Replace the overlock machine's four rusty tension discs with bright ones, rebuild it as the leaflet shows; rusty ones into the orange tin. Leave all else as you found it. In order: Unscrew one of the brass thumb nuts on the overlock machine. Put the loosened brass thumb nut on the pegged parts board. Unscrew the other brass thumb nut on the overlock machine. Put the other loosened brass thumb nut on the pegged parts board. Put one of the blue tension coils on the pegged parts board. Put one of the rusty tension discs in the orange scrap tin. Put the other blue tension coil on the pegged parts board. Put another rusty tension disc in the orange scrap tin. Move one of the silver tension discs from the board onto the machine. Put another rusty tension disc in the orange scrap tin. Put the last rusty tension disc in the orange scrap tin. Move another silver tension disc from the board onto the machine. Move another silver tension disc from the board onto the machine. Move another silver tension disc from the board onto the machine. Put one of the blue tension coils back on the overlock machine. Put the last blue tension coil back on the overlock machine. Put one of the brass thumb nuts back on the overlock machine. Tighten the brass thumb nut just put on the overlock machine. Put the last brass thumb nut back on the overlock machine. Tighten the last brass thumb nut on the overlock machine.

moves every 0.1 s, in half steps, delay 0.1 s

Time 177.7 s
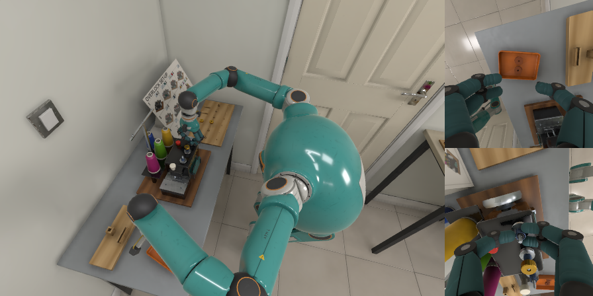C549 R470688425500600500591500459009t500486629i512512630m488512630e513640485 L457686311500600500413500549050t500534631i512467632m488467632e515624264

R500452500i500503500m500503500
R498442499
R500438500
R500450500
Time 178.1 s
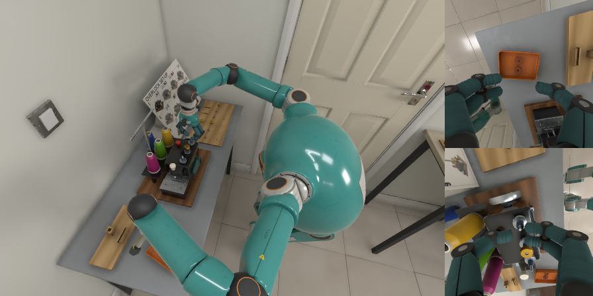C549 R470679425499600500591500459016t500483629i512516630m488516630e513635484 L457686311500600500413500549050t500534631i512467632m488467632e515624264

R500468500
R500486500
R500494500
hold
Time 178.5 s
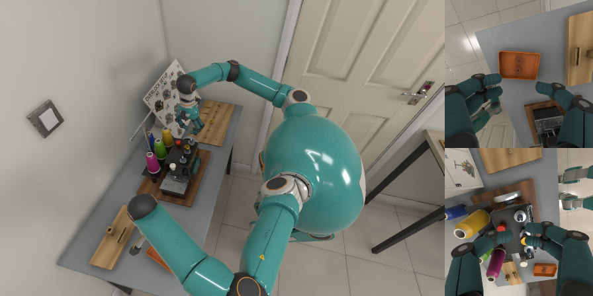C549 R470671425500600500591500459016t500483629i512517630m488516630e513631483 L457686311500600500413500549050t500534631i512467632m488467632e515624264

hold
Rt500499501i500501501m500501501
Rt500493507i500507506m500507506
Rt500477516i500524516m500524516
Rt500459517i500543516m500544516
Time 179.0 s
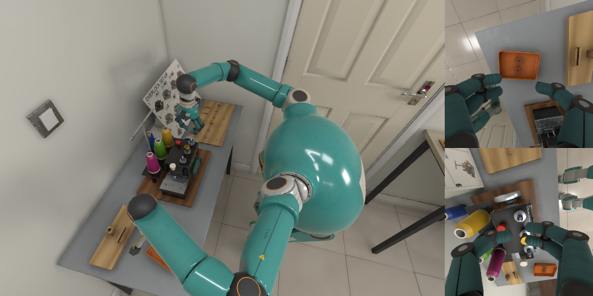C549 R470671425500600500591500459025t500478634i512521635m488521635e513631483 L457686311500600500413500549050t500534631i512467632m488467632e515624264

Rt500454509i500547508m500548508
Rt500467501
Rt500482497i500516498m500516498
Rm500505499
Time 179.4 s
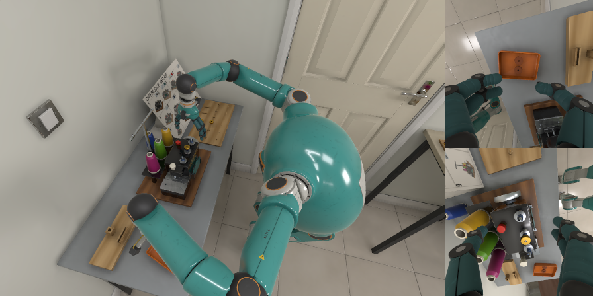C549 R470671425500600500591500459124t500429647i512570647m488571647e513631483 L457686311500600500413500549050t500534631i512467632m488467632e515624264

hold
R501500503500502500500t500504500i500496500m500496500
R502494519500514500500t500512500i500488500m500488500e509490513
R502488541498530499500t500512500i500489500m500489500e521476530
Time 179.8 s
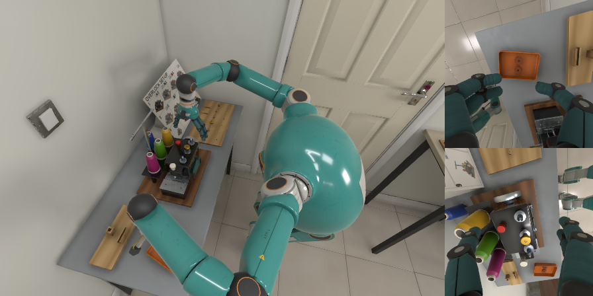C549 R470671425500600500590500457125t500429646i512571647m488571647e514630485 L457686311500600500413500549050t500534631i512467632m488467632e515624264

R505492573498542499500t500510499i500490499m500490499e537472547
R509500597500550500500t500506499i500490499m500490499e549482564
R508506608500554500500t500505500i500489500m500489500
R509508611500556500500t500505500i500488500m500488500
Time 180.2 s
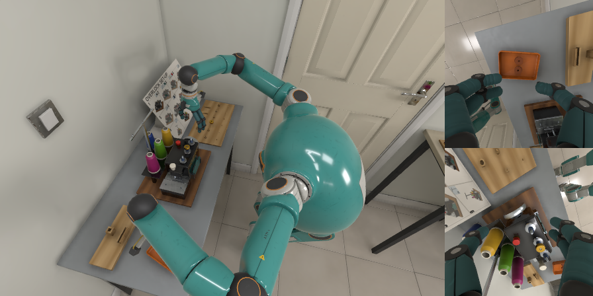C549 R471670442499600500571500430097t500441645i512556646m488556646e524627497 L457686311500600500413500549050t500534631i512467632m488467632e515624264

R508512608500556500500t500506500i500488500m500488500
R509522606501554498500t500508500i500488500m500488500
R508536604501554498500t500508500i500488500m500488500e552510545
R507550597500556500500t500509500i500488500m500488500
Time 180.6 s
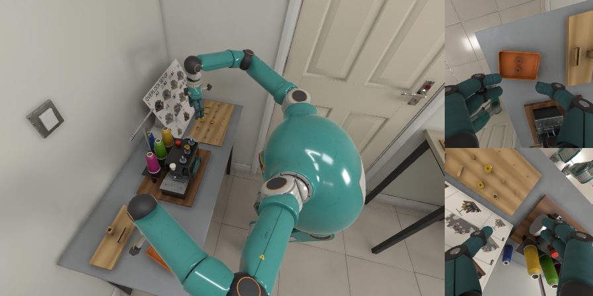C549 R473673463500600500541500409078t500448645i512543647m488543647e532629506 L457686311500600500413500549050t500534631i512467632m488467632e515624264

R508562590500556500500t500509500i500488500m500488500
R507572581500554500500t500509500i500488500m500488500
R506580571500554500500t500511500i500494500m500494500
R505588564500554500500t500512500i500495500m500495500
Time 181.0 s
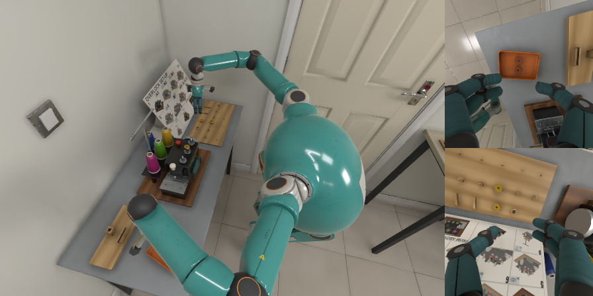C549 R474688485500600499494499400050t500460646i512527647m488527647e543635516 L457686311500600500413500549050t500534631i512467632m488467632e515624264

R505592558502554501500t500512500i500496500m500496500
R505588549502554501500t500502500i500499500m500499500
R503570539500546500500t500503499i500495499m500495499
R502548528500534500500t500504500i500499500m500499500
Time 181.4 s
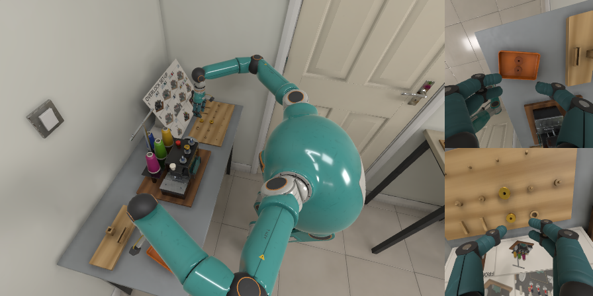C549 R475707497500600500455500411036t500470646i512524647m488524647e546643518 L457686311500600500413500549050t500534631i512467632m488467632e515624264

R502524514502520501500
R501508503t500504500
Rt500503499i500497499m500497499
Rt500502500i500501500m500501500
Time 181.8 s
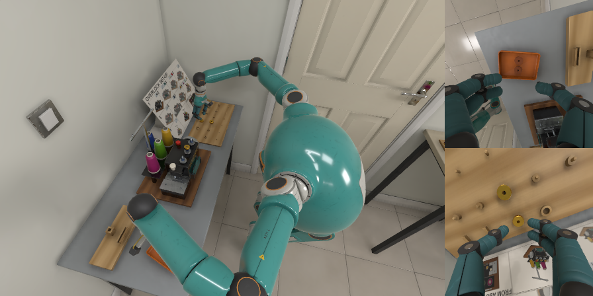C549 R475712499500600500444500417030t500475645i512522646m488522647e547644518 L457686311500600500413500549050t500534631i512467632m488467632e515624264

R500500500i500501500m500501500
R501508503
R503518504
R503528504500498500500
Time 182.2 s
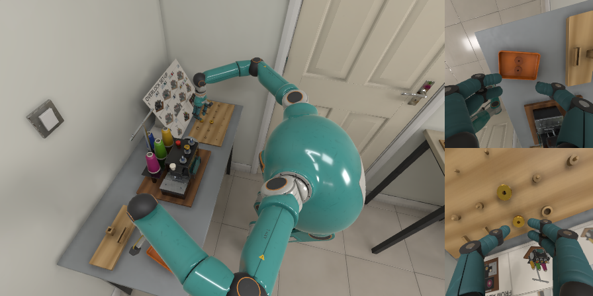C549 R475713500500600500444500417029t500477645i512523646m488523646e547644518 L457686311500600500413500549050t500534631i512467632m488467632e515624264

R502532501
R502528501
R500520500
R500514500
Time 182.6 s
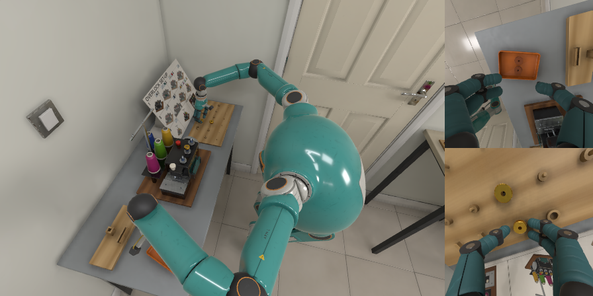C549 R476719500500600500445500417029t500477645i512523646m488523646e547647519 L457686311500600500413500549050t500534631i512467632m488467632e515624264

R500510500
hold
hold
hold
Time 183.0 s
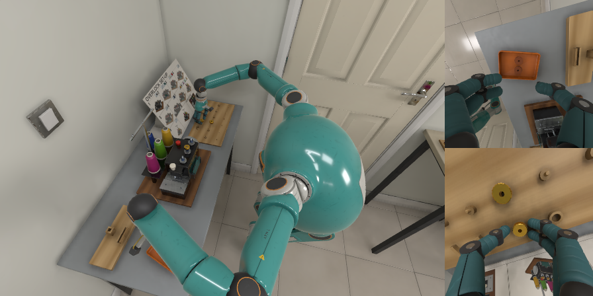C549 R476721500500600500445500417029t500477645i512523646m488523646e547648518 L457686311500600500413500549050t500534631i512467632m488467632e515624264

Rt500505500i500496500m500496500
hold
Rt500505500i500496500m500496500
Rt500505500i500496500m500496500
Rt500505500i500496500m500496500
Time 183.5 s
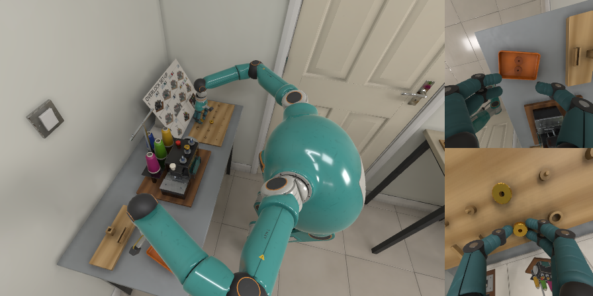C549 R476721500500600500445500417019t500482646i512518646m488519646e547648518 L457686311500600500413500549050t500534631i512467632m488467632e515624264

Rt500499500i500496500m500501500
R498500499500498500500t500504498i500498499m500498499
Rt500510496i500494498m500493498
Rt500513495i500493497m500491497
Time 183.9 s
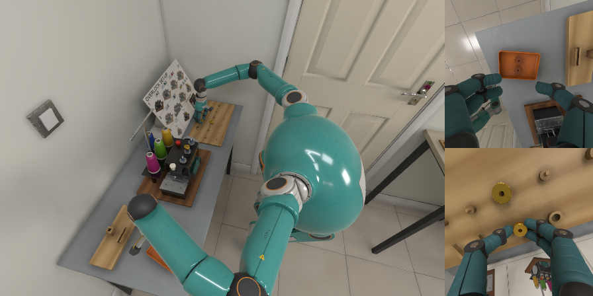C549 R475721500500600500446500416018t500483645i512517646m488518646e547648518 L457686311500600500413500549050t500534631i512467632m488467632e515624264

hold
R500496500i500492497m500491497
R500492500
R500482500
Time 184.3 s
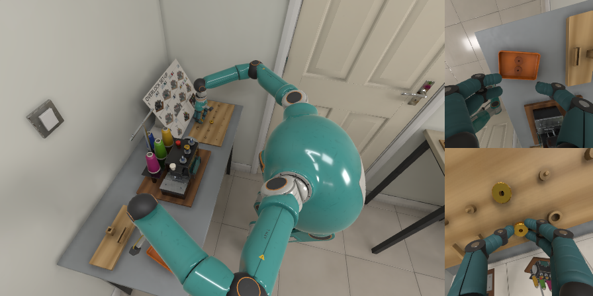C549 R475721500500600500446500416015t500484645i512517646m488518646e547648518 L457686311500600500413500549050t500534631i512467632m488467632e515624264

R502474501
R500468500
R499464497498496499500
R499452488498482499500e503474499
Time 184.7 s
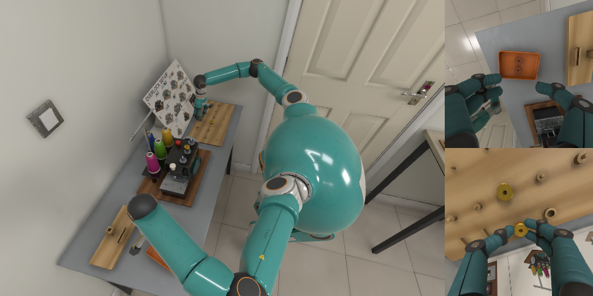C549 R475714500500600500447500415015t500484645i512517646m488518646e547645519 L457686311500600500413500549050t500534631i512467632m488467632e515624264

R498438477500464500500
R494426457500444500500
R494420439500432500500
R492412429500426500500
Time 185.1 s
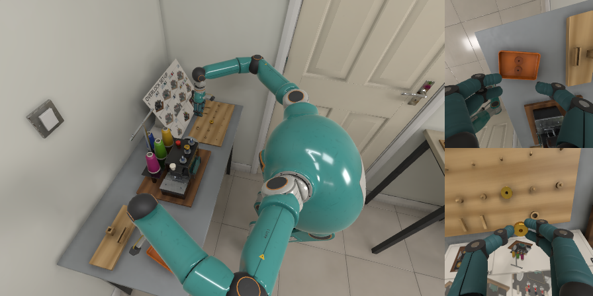C549 R475698491499600499483499401015t500484645i512517646m488518646e545639517 L457686311500600500413500549050t500534631i512467632m488467632e515624264

R493416428501426498500i500491497
R492422421501426498500e462470473
R490432415500426500500t500512496m500490497e458468468
R490442406500426500500
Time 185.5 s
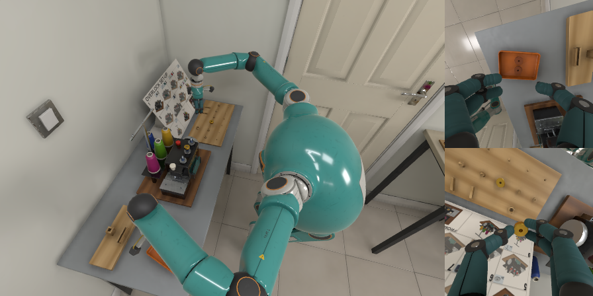C549 R473681474500600500538500408015t500485645i512517646m488518646e537633511 L457686311500600500413500549050t500534631i512467632m488467632e515624264

R489452399500426500500
R490466397500426500500
R489474395500426500500t500512495i500490497
R488480392500426500500i500490496
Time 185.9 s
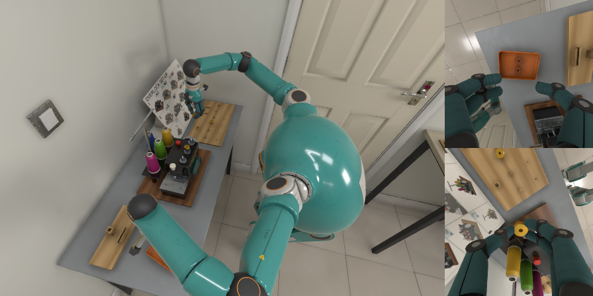C549 R471673455500600500578500437015t500485645i512517646m488517646e529630504 L457686311500600500413500549050t500534631i512467632m488467632e515624264

R489488390500428500500m500489496e447492435
R489494388500426500500t500513494i500489496e450494429
R489500388500426500500e451500423
R489502390500426500500e455498418
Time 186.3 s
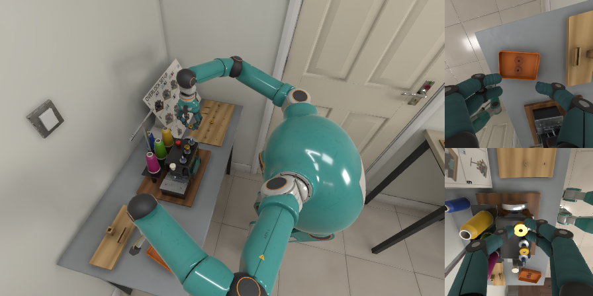C549 R469671427500600500600500496015t500485645i512516646m488517646e514629484 L457686311500600500413500549050t500534631i512467632m488467632e515624264

R489500390500426500500
R488500392499426502500
R490502397499428502500t500514494
R491500418500438500500
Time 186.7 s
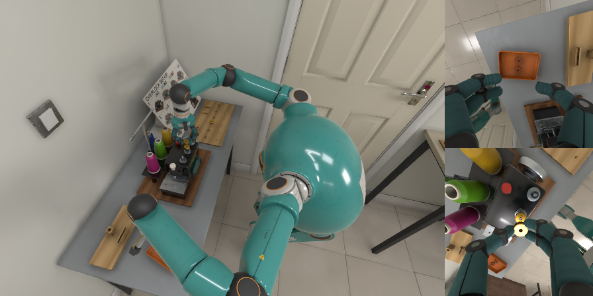C549 R467671404500600500587500550015t500485645i512516646m488517646e507630465 L457686311500600500413500549050t500534631i512467632m488467632e515624264

R494500444500454500500i500488496m500488496
R498500472499474502500
hold
hold
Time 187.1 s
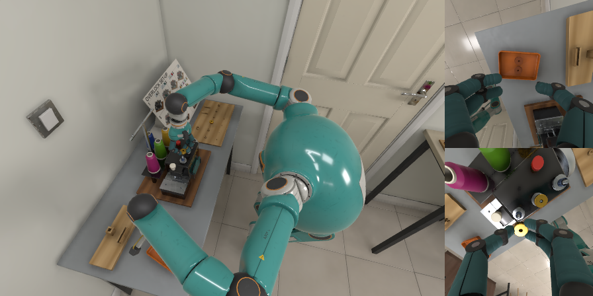C549 R466671396500600500574500568015t500485645i512516646m488517646e505630458 L457686311500600500413500549050t500534631i512467632m488467632e515624264

hold
R495508502500496500500
R491516505500492500500
R491520505500492500500
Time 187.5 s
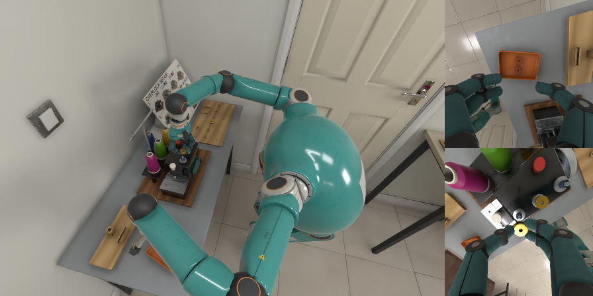C549 R465672396500600500572500569015t500485645i512516646m488517646e505630458 L457686311500600500413500549050t500534631i512467632m488467632e515624264

R494520504500492500500
R497520501
R500518500
R500516500
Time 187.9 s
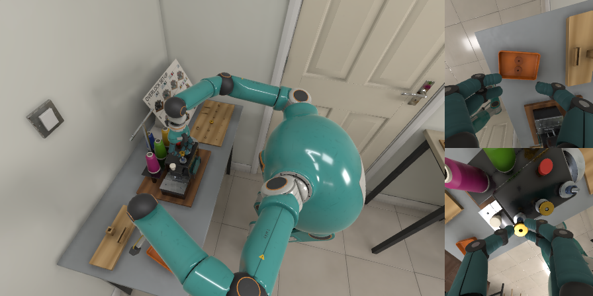C549 R464677397500600500569500572015t500485645i512516646m488517646e505633458 L457686311500600500413500549050t500534631i512467632m488467632e515624264

R499516502e499502502
R500516500
R500512500
hold
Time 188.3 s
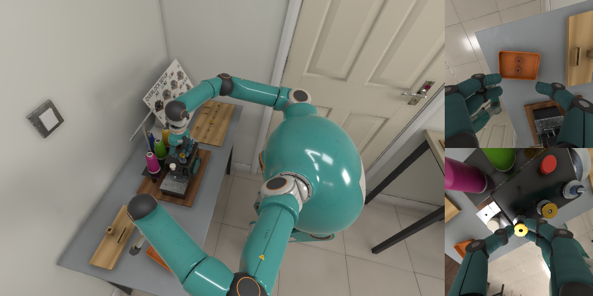C549 R464680397500600500569500572015t500485645i512516646m488517646e504634459 L457686311500600500413500549050t500534631i512467632m488467632e515624264

R500502500
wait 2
R500502500500512500500
R500502500500528500500
R499502502500560500500
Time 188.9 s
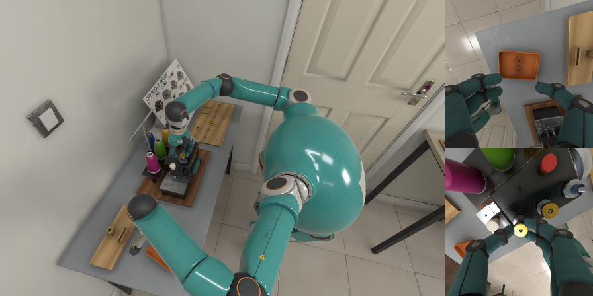C549 R464680397500600500574500568015t500485645i512516646m488517646e504634459 L457686311500600500413500549050t500534631i512467632m488467632e515624264

R499502502500592500500e503494504
R498502504500606500500
R498502504500608500500
R500502504497608501500e500494504
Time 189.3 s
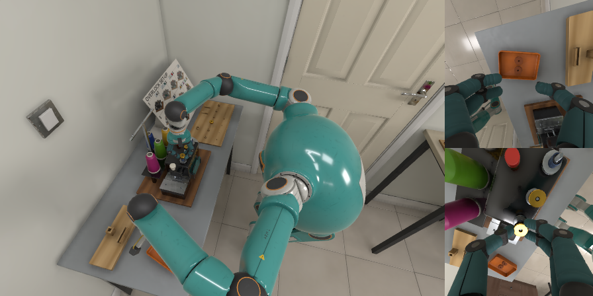C549 R464680397500600500600500507015t500485645i512516646m488517646e505634459 L457686311500600500413500549050t500534631i512467632m488467632e515624264

R500502504497608501500
R501502503500608500500
R501502503500608500500e500494500
R501502503500608500500
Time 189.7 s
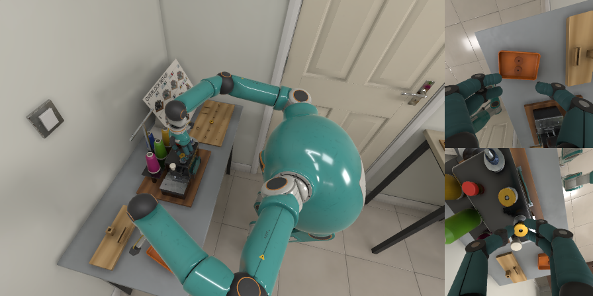C549 R464680398500600500573500432015t500485645i512516646m488517646e505632460 L457686311500600500413500549050t500534631i512467632m488467632e515624264

R501500503500608500500
R501500503500608500500e503492504
R502502501499608502500
R502502501499608502500e503488504
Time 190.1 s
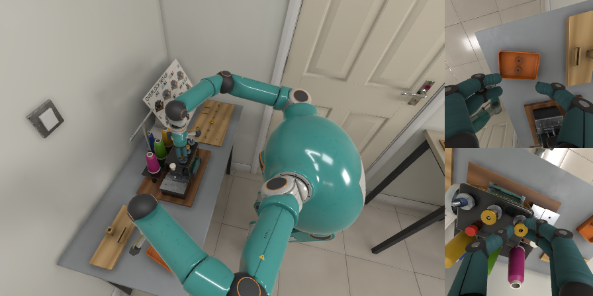C549 R465680398501600500511500401015t500485645i512516646m488517646e505631460 L457686311500600500413500549050t500534631i512467632m488467632e515624264

R502502501500608500500
R502500501500608500500
R502500501500608500500e502492501
R500500500500608500500
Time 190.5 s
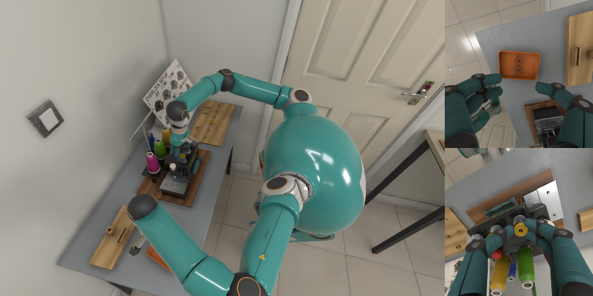C549 R465680398500600500428500430015t500485645i512517646m488517646e506629461 L457686311500600500413500549050t500534631i512467632m488467632e515624264

R500500500499608502500e501486498
R500500500499610502500
R500500500498608499500
R498500499498608499500e504488497
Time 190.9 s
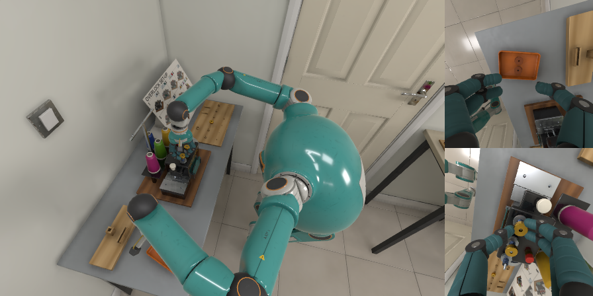C549 R466680397500600500400500505015t500485645i512517646m488517646e506627460 L457686311500600500413500549050t500534631i512467632m488467632e515624264

R498500499500608500500
R498500499500608500500
R498500499499608502500e504484497
R497500501499608502500
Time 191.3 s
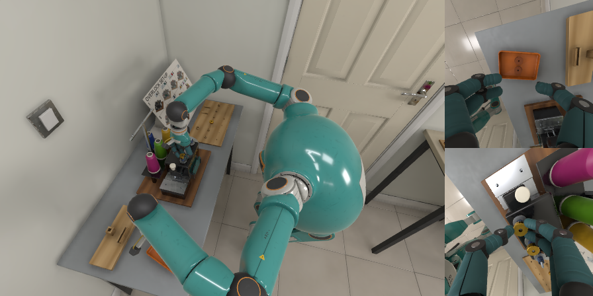C549 R465681397500600500435500576015t500484645i512516646m488517646e507624459 L457686311500600500413500549050t500534631i512467632m488467632e515624264

R497500501500608500500
R497500501498608499500e503486495
R497500501497600501500
R497500501500564500500
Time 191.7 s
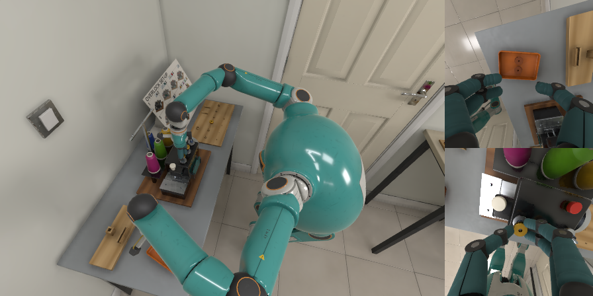C549 R465681397500600500500500600015t500484645i512516646m488516646e507622458 L457686311500600500413500549050t500534631i512467632m488467632e515624264

R499500502500522500500
R499500502500504500500
hold
Rt500511496i500491497m500492497
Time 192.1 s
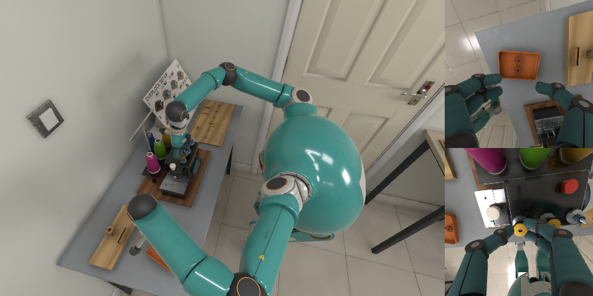C549 R465681397500600500528500596015t500484645i512516646m488516646e507621458 L457686311500600500413500549050t500534631i512467632m488467632e515624264

Rt500504499i500497499m500497499
R500498500500496500500t500499500i500501500m500501500
R500498500500486500500t500498500i500502500m500502500
R500500500500472500500t500497499i500503500m500503500
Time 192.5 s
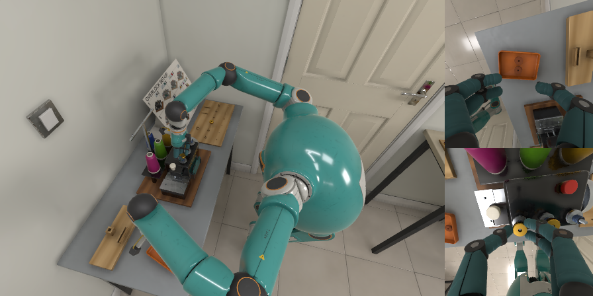C549 R465680397500600500524500597019t500482646i512517646m488518646e507621458 L457686311500600500413500549050t500534631i512467632m488467632e515624264

R500500500500440500500t500497500i500504500m500504500
R503500499500408500500t500498500i500503500m500503500e499504502
R503500499502394501500t500498500i500502500
R502500501502392501500t500498500i500501500
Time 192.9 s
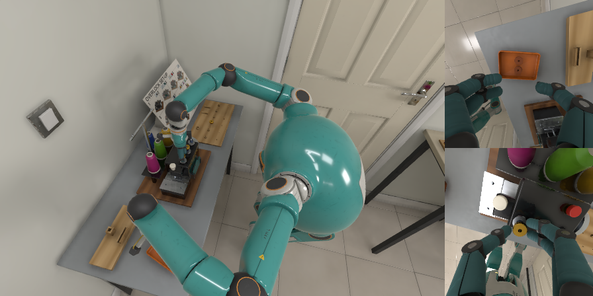C549 R465680397500600500464500593025t500479646i512521646m488521646e507622459 L457686311500600500413500549050t500534631i512467632m488467632e515624264

R502500501501390498500i500501500
R502500501501390498500
R502500501500392500500e498508504
R502502501500392500500
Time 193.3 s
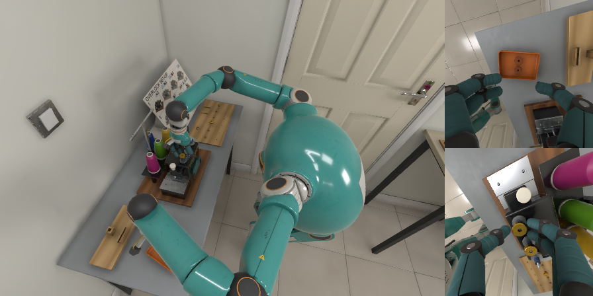C549 R465680397500600500407500538027t500477646i512521646m488522646e506626460 L457686311500600500413500549050t500534631i512467632m488467632e515624264

R501500503502390501500
R501500503503390499500
R499500502501390498500e498506499
R499500502500392500500
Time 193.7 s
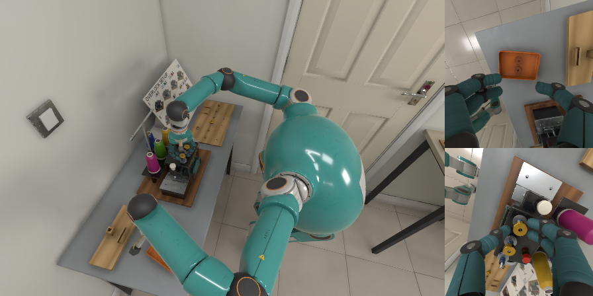C549 R465680398500600500405500467027t500477646i512522646m488522646e506628460 L457686311500600500413500549050t500534631i512467632m488467632e515624264

R497500501500392500500
R497500501501390498500
R498500499501392498500e500508500
R500500500500392500500
